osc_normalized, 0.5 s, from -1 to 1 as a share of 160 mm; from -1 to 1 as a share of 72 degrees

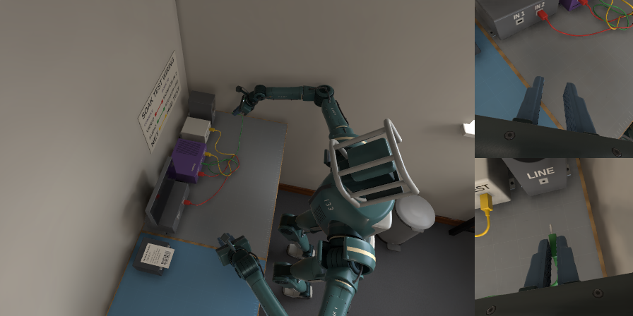R 568 -515 89, 57 1 -82, 1 -100 0, 9. L 457 204 191, 48 -55 -68, -76 -65 0, 26. Base. Camera 374 539 1271, 9 -54 -84, -98 -21 4

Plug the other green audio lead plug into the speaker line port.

[0.296, 0.006, -0.193, -0.005, 0.002, -0.006, 1.00, 0.000, 0.000, 0.000, 0.000, 0.000, 0.000, 0.53, 0.000, 0.000, 0.000]
